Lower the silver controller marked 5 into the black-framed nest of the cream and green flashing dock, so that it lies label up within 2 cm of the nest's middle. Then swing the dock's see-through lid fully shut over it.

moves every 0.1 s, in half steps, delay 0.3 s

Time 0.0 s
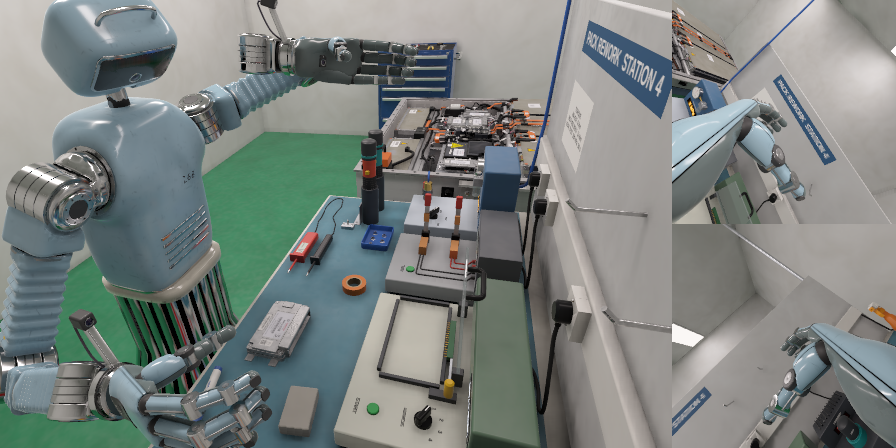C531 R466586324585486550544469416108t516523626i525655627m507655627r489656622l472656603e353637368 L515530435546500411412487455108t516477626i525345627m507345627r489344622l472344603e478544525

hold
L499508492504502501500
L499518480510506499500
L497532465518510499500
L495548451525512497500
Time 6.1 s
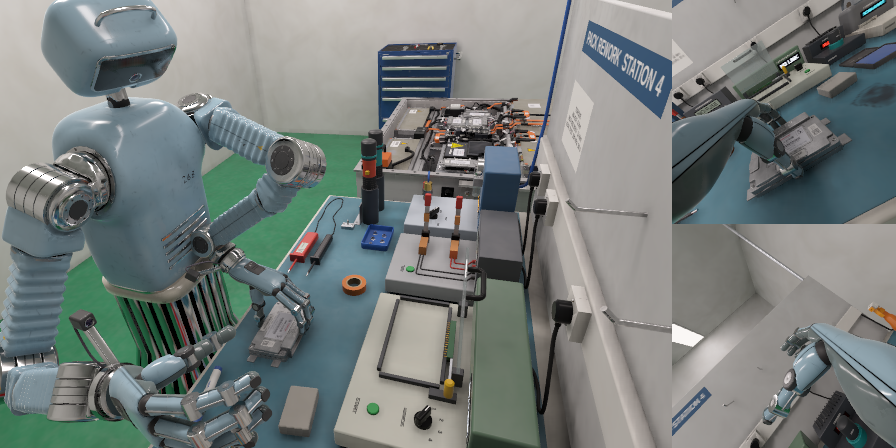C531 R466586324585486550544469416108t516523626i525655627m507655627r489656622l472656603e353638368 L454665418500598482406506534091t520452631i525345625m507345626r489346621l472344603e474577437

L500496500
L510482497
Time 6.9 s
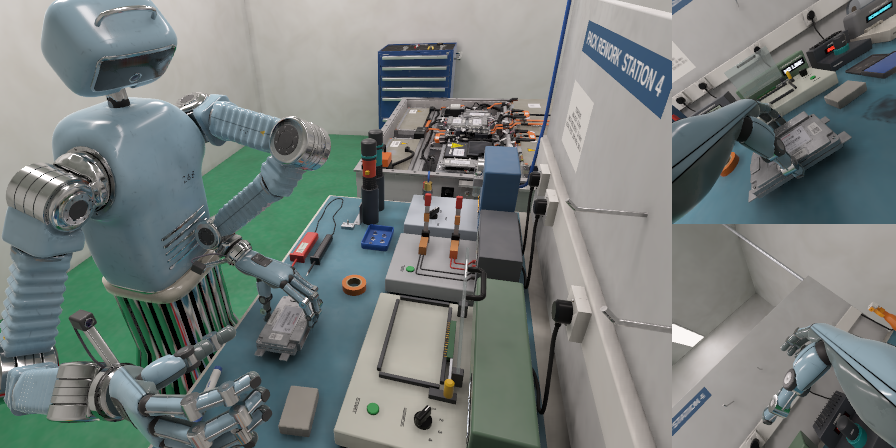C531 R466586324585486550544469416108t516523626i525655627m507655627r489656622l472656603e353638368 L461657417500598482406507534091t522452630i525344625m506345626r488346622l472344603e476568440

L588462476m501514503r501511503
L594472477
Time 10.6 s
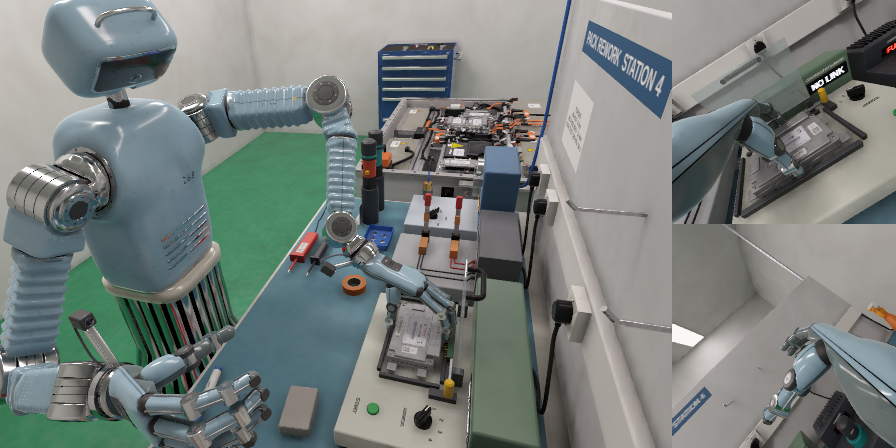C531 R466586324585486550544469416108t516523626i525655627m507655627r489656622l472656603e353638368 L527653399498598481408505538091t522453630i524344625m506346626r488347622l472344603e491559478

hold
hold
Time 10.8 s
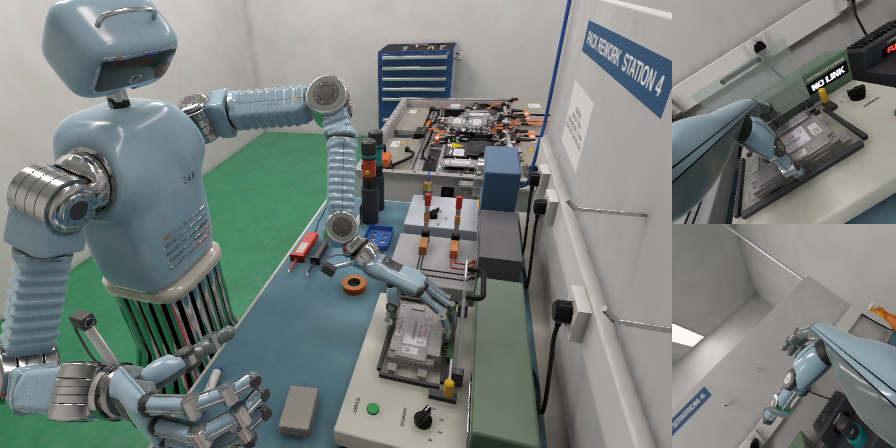C531 R466586324585486550544469416108t516523626i525655627m507655627r489656622l472656603e353638368 L527653399498598481408505539094t522454630i524342625m506344626r488346622l472344603e491559478

hold
L500492500t500503500
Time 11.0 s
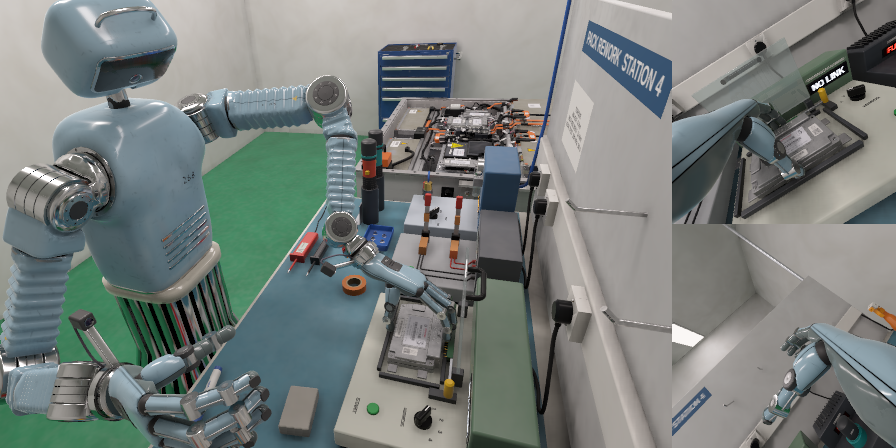C531 R466586324585486550544469416108t516523626i525655627m507655627r489656622l472656603e353638368 L527653399498598481408506538096t522455629i525341625m506344627r488342622l472344603e491559478

L500476500500500498500m501498499
L498462498499496490500t499504500m501499500
L493458495499492482500t497512499i500502501m500501501r500501500e495480481
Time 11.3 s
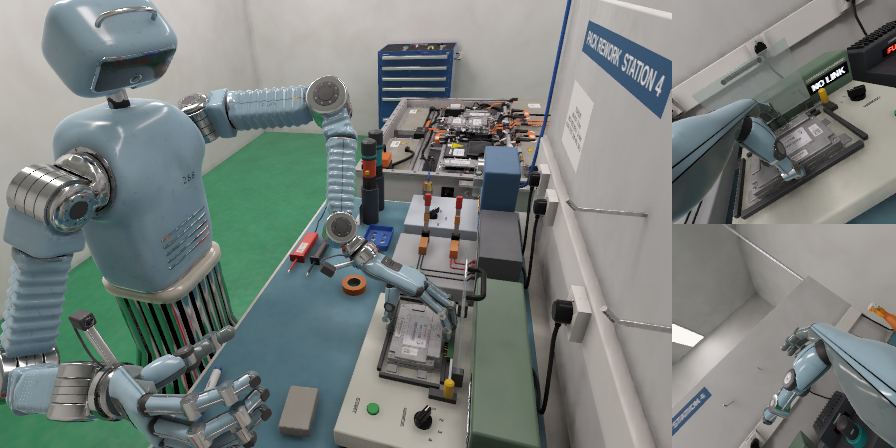C531 R466586324585486550544469416108t516523626i525655627m507655627r489656622l472656603e353638368 L527653399498598481408506538097t522456629i525341625m506344627r488342622l472344603e491559478

L491460493497488475500t496514498i500503502e486464443
L492460489496486471500t496513498m500502501e480462425
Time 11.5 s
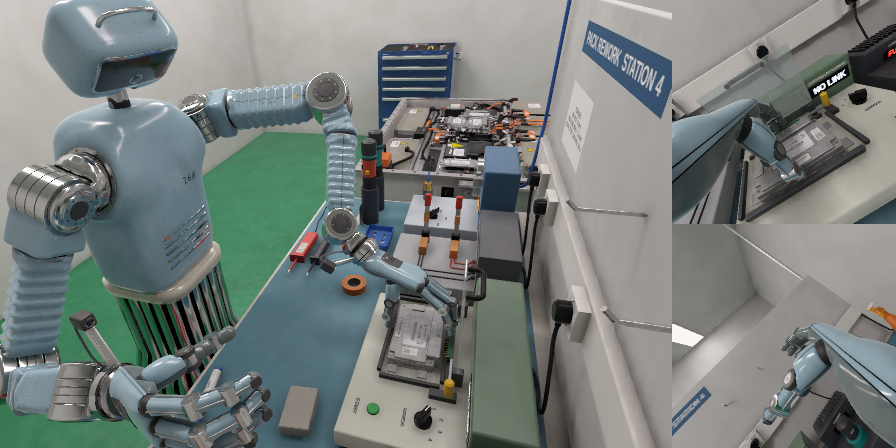C531 R466586324585486550544469416108t516523626i525655627m507655627r489656622l472656603e353638368 L528649399500598481408507538100t522458629i525341625m506343626r488342622l472344603e491557478

L492462487496486469500t497508498e482484431
L492464485497484467500t498505499e486506443
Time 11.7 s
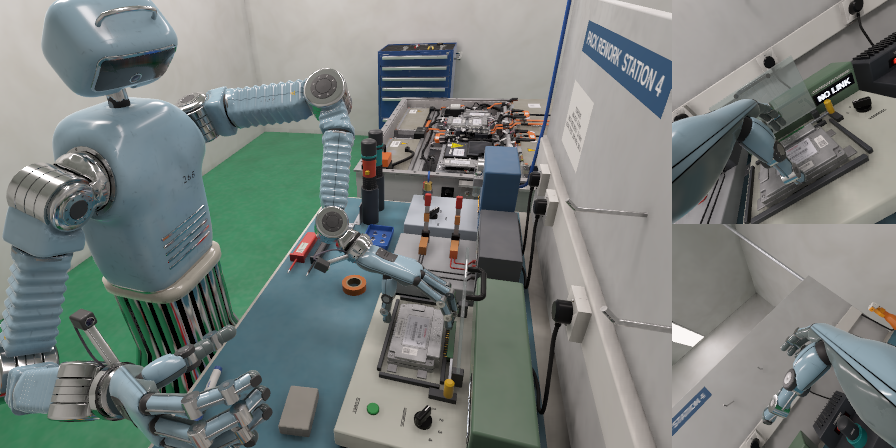C531 R466586324585486550544469416108t516523626i525655627m507655627r489656622l472656603e353638368 L527645399509598480407515534106t520465629i524342626m506343627r488343622l472344603e490555477

L494462485497484467500t499503499i500501500
L498458486496484469500
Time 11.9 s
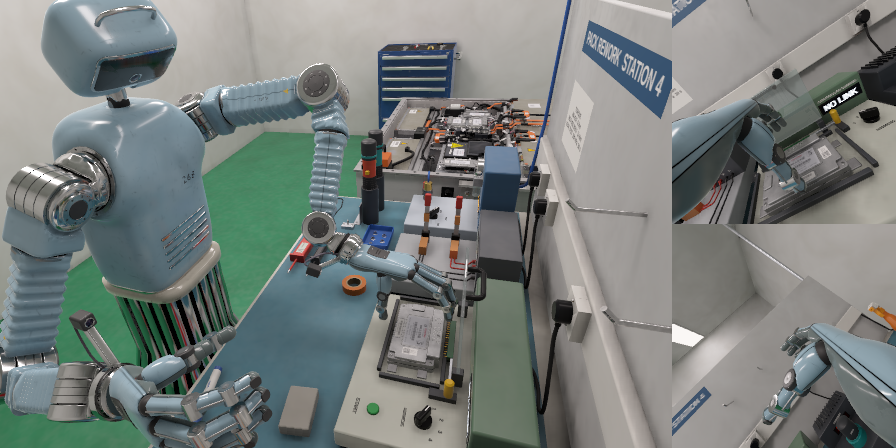C531 R466586324585486550544469416108t516523626i525655627m507655627r489656622l472656603e353638368 L527640397521596479408526529108t518473628i524344627m506344627r488343622l472344603e488551469

L506446485496486469500
L514438486498486469500
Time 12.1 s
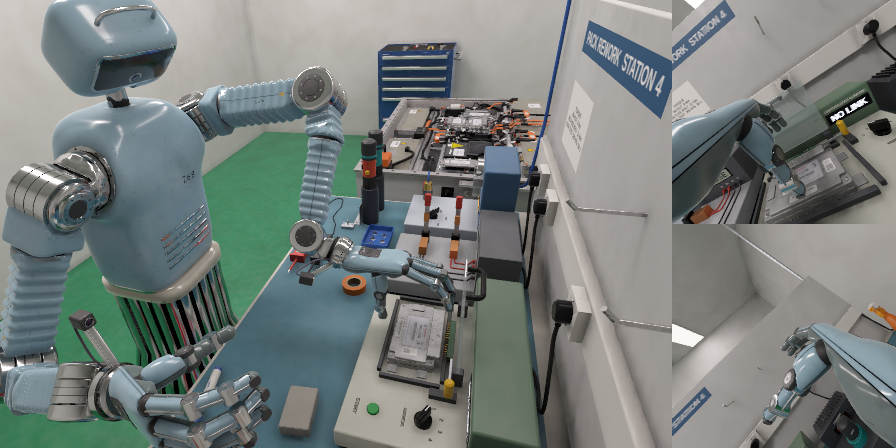C531 R466586324585486550544469416108t516523626i525655627m507655627r489656622l472656603e353637368 L527636396534592480410538523108t517476627i524344627m506344627r488343622l472344603e487551462

L529446484497488475500
L543462482499490482500
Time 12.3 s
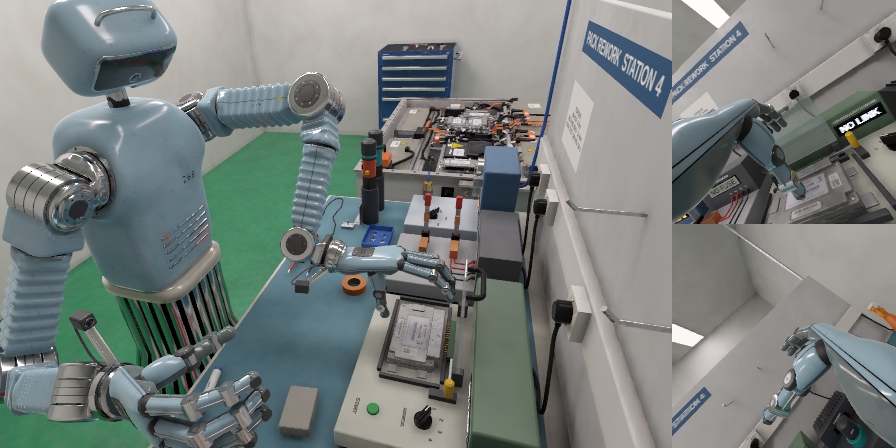C531 R466586324585486550544469416108t516523626i525655627m507655627r489656622l472656603e353637368 L527631394545587480414548517108t517477626i524345627m506344627r488343622l472344603e485553458

L551484481498494486500
L553506481498496488500
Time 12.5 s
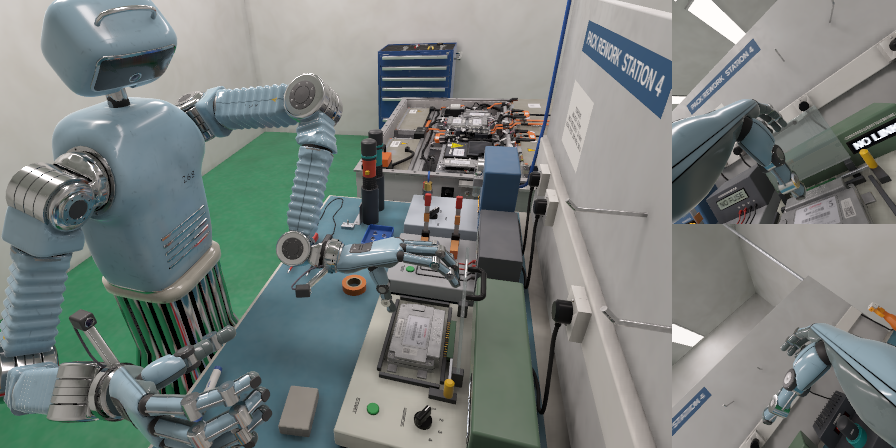C531 R466586324585486550544469416108t516523626i525655627m507655627r489656622l472656603e353637368 L530623392556581482419558513108t517477626i524345627m506344627r488343622l472344603e484553454

L547526482499496492500
L540536488499498494500
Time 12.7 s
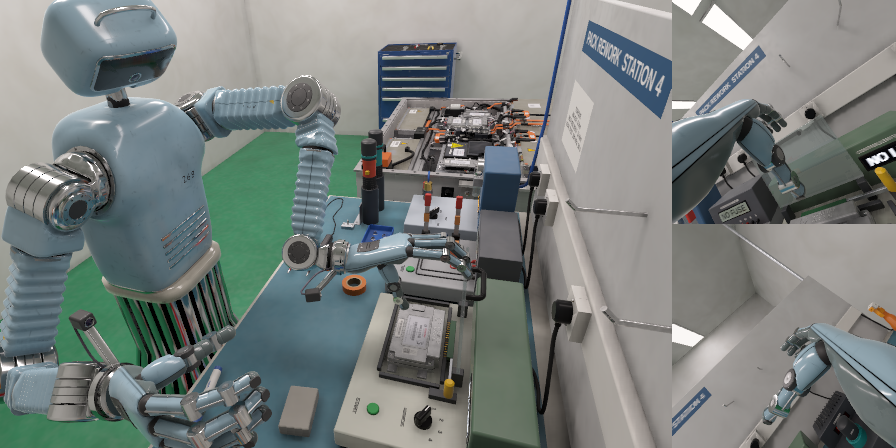C531 R466586324585486550544469416108t516523626i525655627m507655627r489656622l472656603e353637368 L535620390561578484423563510108t517477626i524345627m506344627r488343622l472344603e483553451

L527536494
L513532496
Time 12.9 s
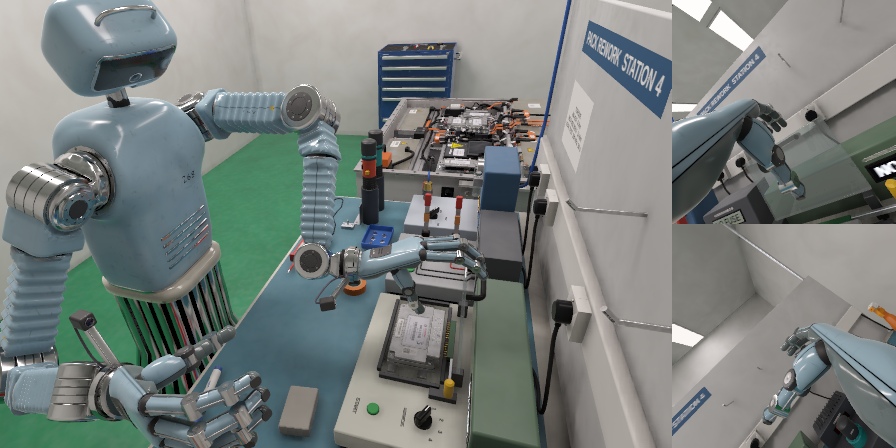C531 R466586324585486550544469416108t516523626i525655627m507655627r489656622l472656603e353637368 L541621388564575484425566508108t517477626i524345627m506344627r488343622l472344603e482557450

L504520501
L500508500
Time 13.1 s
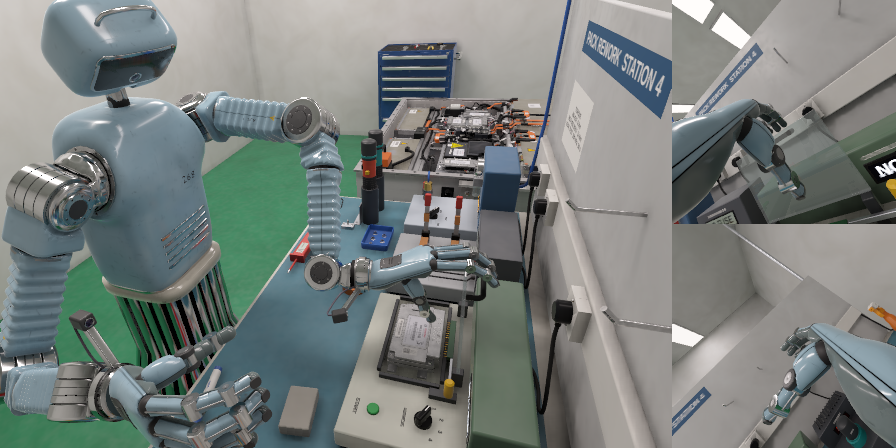C531 R466586324585486550544469416108t516523626i525655627m507655627r489656622l472656603e353637368 L545625387566574485426567507108t517477626i524345627m506344627r488343622l472344603e482562448

hold
hold
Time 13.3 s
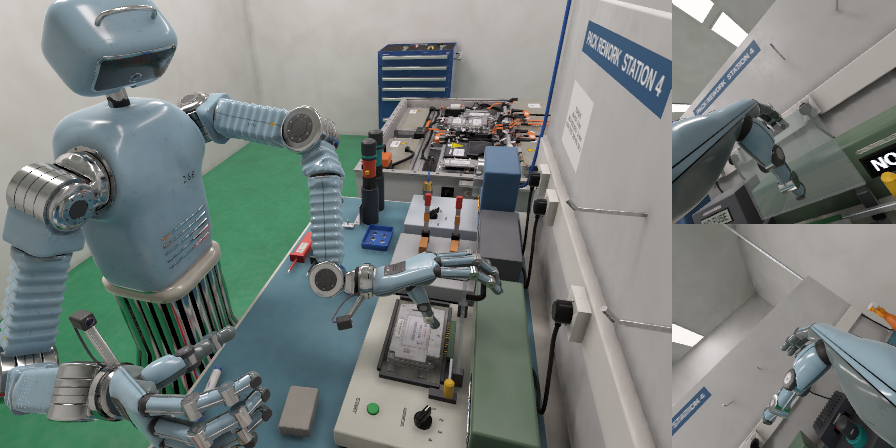C531 R466586324585486550544469416108t516523626i525655627m507655627r489656622l472656603e353637368 L546628386566574484427567507108t517477626i524345627m506344627r488343622l472344603e481567447

L483498508
L462496515502500502500
L445498520r500501501
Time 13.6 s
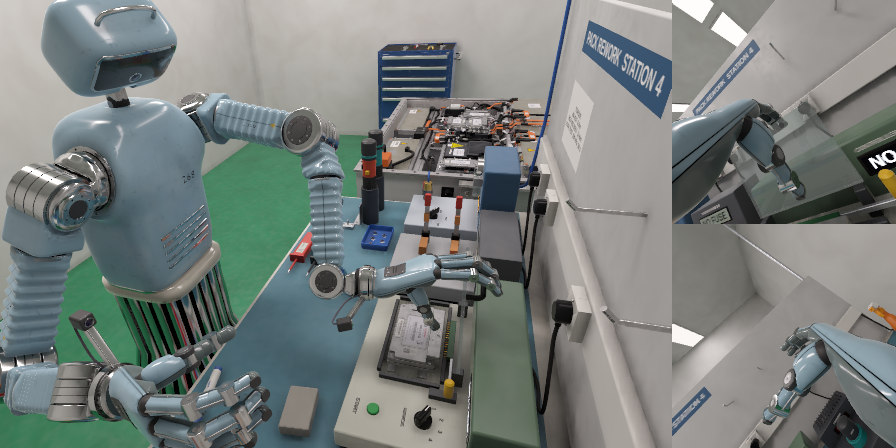C531 R466586324585486550544469416108t516523626i525655627m507655627r489656622l472656603e353637368 L547629386566573484427568507108t517477626i524345627m506344627r488343622l472344603e481567447

L432504523499500504500
L430516524
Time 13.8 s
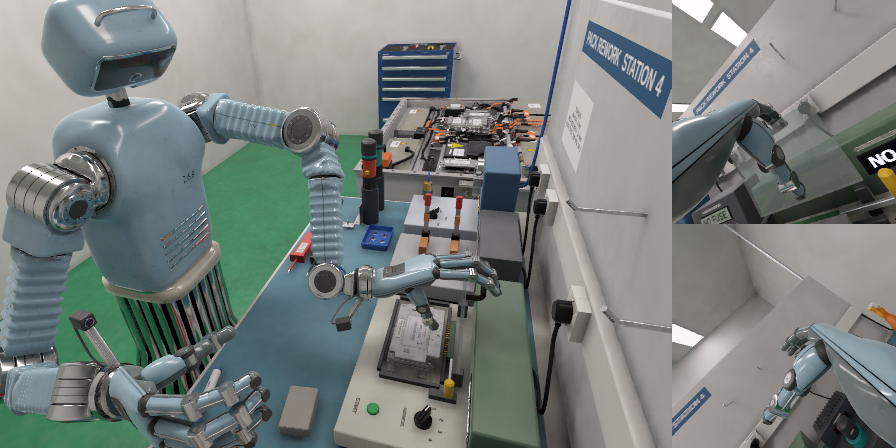C531 R466586324585486550544469416108t516523626i525655627m507655627r489656622l472656603e353637368 L544628387566574484426567508108t517477626i524345627m506344627r488343622l472344603e481565447

L432524523501498504500r501503501
L441530520501498508500
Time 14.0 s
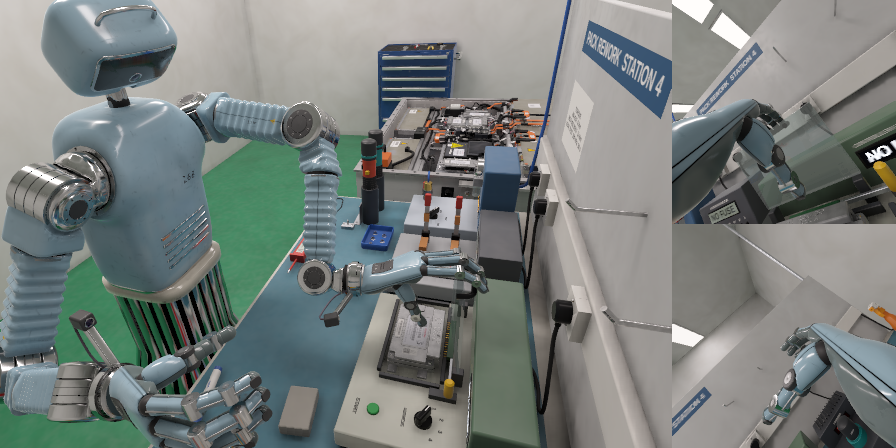C531 R466586324585486550544469416108t516523626i525655627m507655627r489656622l472656603e353637368 L539628389565574485426567508108t517477626i524345627m506344627r488342622l472344603e482564447

L449530515501500510500
L460532512501500510500
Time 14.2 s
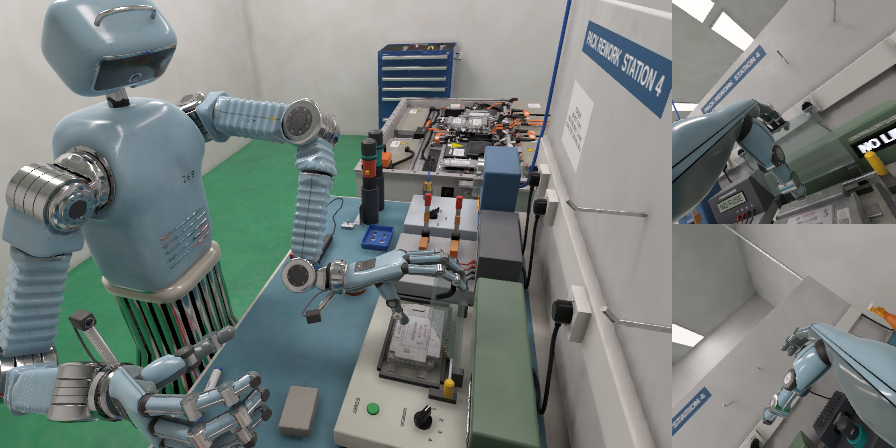C531 R466586324585486550544469416108t516523626i525655627m507655627r489656622l472656603e353637368 L531629391564575484425566508108t517477626i524345627m506344627r488343622l472344603e482563447

L468530510503500510500r499500500
L475528509503500510500r499499500
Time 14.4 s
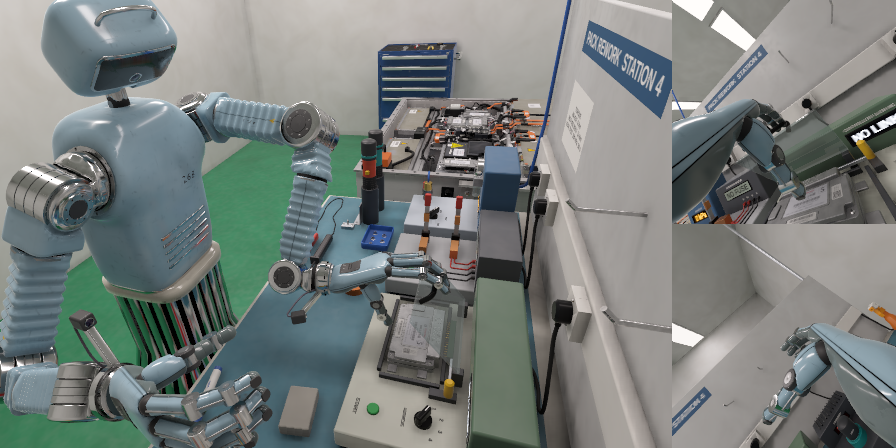C531 R466586324585486550544469416108t516523626i525655627m507655627r489656622l472656603e353637368 L525632394563577485424564508108t517477626i524345627m506344627r489344623l472344603e481564447

L479530507501500510500
L483530508501500508500
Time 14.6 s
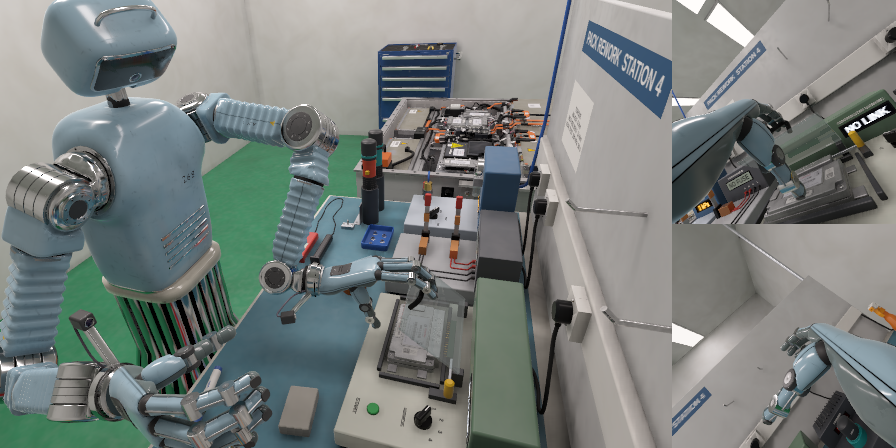C531 R466586324585486550544469416108t516523626i525655627m507655627r489656622l472656603e353637368 L520636395560579485421561508108t517477626i524345627m506344627r489345623l472344603e481566447

L485526506501500508500
L487526504501500506500
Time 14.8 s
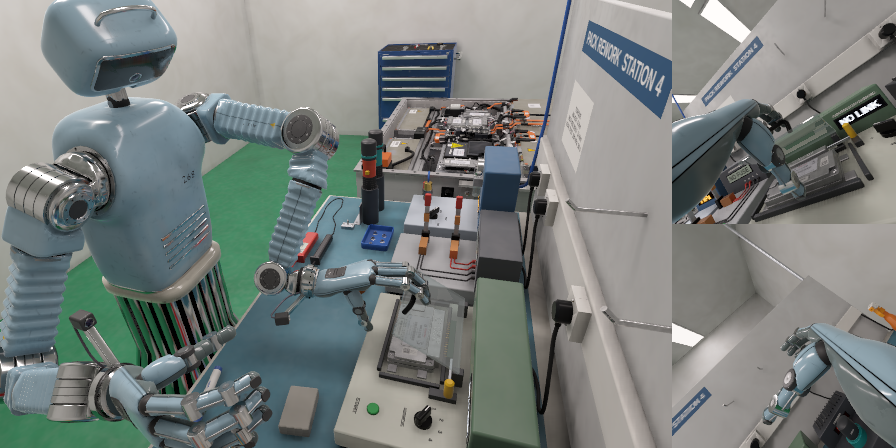C531 R466586324585486550544469416108t516523626i525655627m507655627r489656622l472656603e353637368 L517639396557581486419558509108t517477626i524345627m506344627r489345623l472344603e481567447

L489526505501500506500
L493524503501500506500
